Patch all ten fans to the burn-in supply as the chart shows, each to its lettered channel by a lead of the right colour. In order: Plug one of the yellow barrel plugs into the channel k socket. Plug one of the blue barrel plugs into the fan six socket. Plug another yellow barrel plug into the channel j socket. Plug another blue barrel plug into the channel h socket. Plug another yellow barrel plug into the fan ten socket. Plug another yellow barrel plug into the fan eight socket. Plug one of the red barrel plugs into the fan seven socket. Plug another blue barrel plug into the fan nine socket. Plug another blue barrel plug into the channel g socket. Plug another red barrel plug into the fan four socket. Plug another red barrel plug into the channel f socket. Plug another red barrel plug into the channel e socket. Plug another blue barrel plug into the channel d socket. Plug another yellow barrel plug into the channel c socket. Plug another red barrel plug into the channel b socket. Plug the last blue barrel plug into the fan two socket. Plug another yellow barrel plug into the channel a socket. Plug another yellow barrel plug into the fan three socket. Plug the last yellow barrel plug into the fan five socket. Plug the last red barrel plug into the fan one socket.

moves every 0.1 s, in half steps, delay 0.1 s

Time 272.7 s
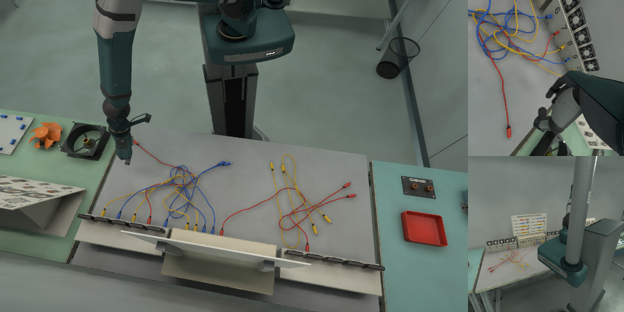C564 R400703353475588541491540409015t517526607i517568608m507543574e447569390

B513500496
hold
hold
R502498499
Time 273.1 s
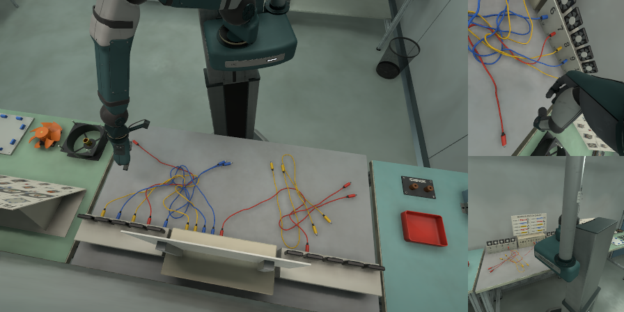C564 R399703352475588541490539409015t517526607i517568608m507543574e447569387

hold
hold
hold
R496508515496502505500
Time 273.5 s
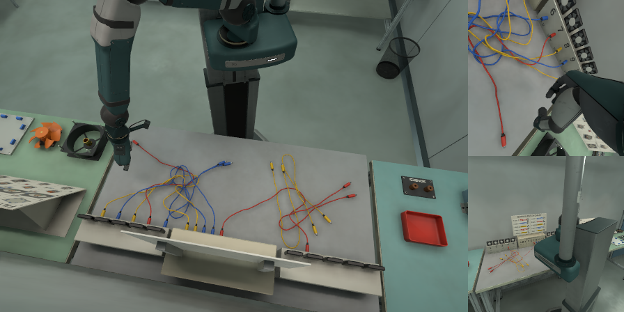C564 R399703351475588541490539409015t517526607i517568608m507543574e447569387

R492518530493506510500
R487530551487510516500
R482542569483514522500
R478558584480518527500
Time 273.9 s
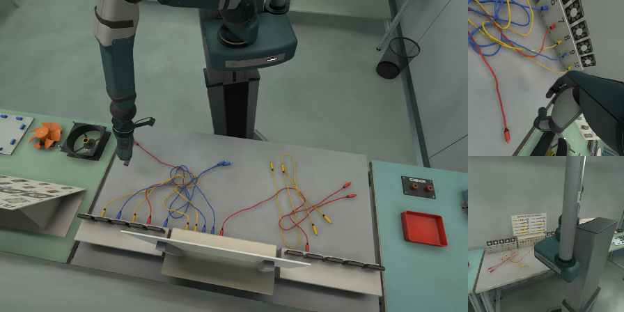C564 R397709361468588535480529407015t517526607i517568608m507543574e443571390

R476566591478520531500
R479562581482518530500
R482552569486514525500
R486542554489512520500
